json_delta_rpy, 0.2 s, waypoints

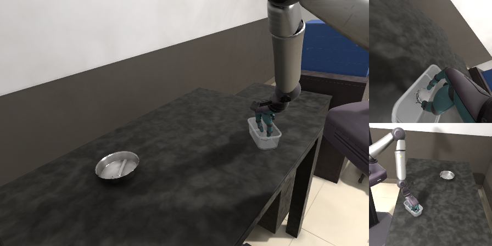R 425 211 33, 0 -9 -100, 97 25 -3, 38, tips 15 16 125, 18 58 124, 6 79 129, -10 41 66, -21 39 59. Camera -364 513 537, 88 1 -48, -4 -99 -9

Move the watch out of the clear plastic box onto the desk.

{"arm": {"position": {"x": -5.3, "y": -0.4, "z": 0.2}, "rotation": {"roll": 0.7, "pitch": -0.6, "yaw": 5.8}, "grip": 0.50, "thumb": {"thumb_x": 0.0, "thumb_y": -0.1, "thumb_z": 0.0}, "index": {"index_x": 3.1, "index_y": 17.3, "index_z": 1.1}, "middle": {"middle_x": 0.0, "middle_y": 1.0, "middle_z": -3.2}, "little": {"little_x": -0.6, "little_y": 0.1, "little_z": -0.5}}}
